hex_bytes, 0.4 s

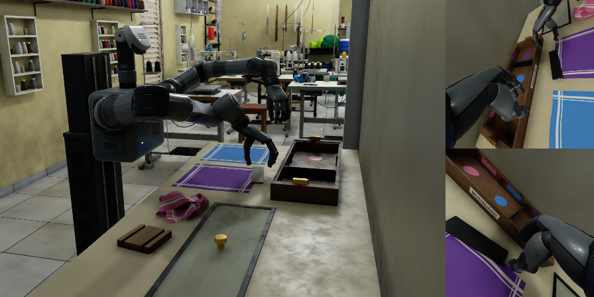R 121 420 1391, 1 100 -1, 100 -1 -9, 54, tips 17 11 123, 27 82 125, 6 82 124, -16 82 121. L 208 331 1687, 0 100 0, -40 0 91, 30, tips 17 -24 124, 26 -70 124, 6 -70 124, -15 -71 121. Base. Camera 501, 0 26 97, 100 1 0

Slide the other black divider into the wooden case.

8C77D2A257FF81881C706800800800800800800800800800800800800800800800800800800B03800800800800800800800800800800800800800800800
